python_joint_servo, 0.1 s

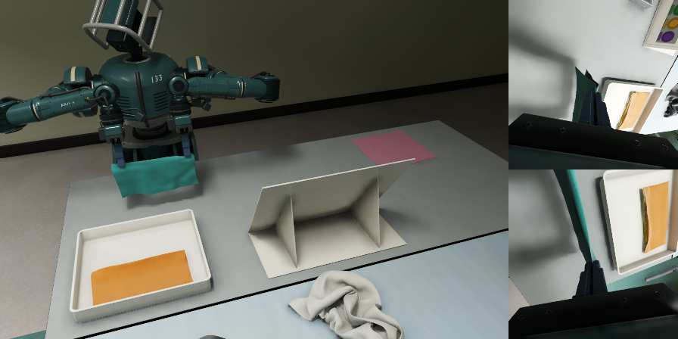R joints 98 31 -80 116 87 -97 -9, 414 -72 185, 27 2 -96, 96 6 27, 2. L joints 98 41 -79 123 -92 99 -5, 403 129 187, 28 2 -96, 96 5 28, 2. Torso joints 256. Base. Camera 1537 112 807, -83 17 -53, 22 98 -2
right.servo_j([1.713, 0.533, -1.404, 2.026, 1.517, -1.691, -0.156])
right.gripper.move(0.002)
left.servo_j([1.703, 0.707, -1.374, 2.144, -1.614, 1.735, -0.095])
left.gripper.move(0.002)
torso.move(0.256)
base.move(0.000, 0.000, 0.000)

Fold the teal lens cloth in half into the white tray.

right.servo_j([1.696, 0.571, -1.411, 1.919, 1.455, -1.658, -0.303])
right.gripper.move(0.000)
left.servo_j([1.696, 0.618, -1.397, 1.985, -1.687, 1.712, -0.163])
left.gripper.move(0.000)
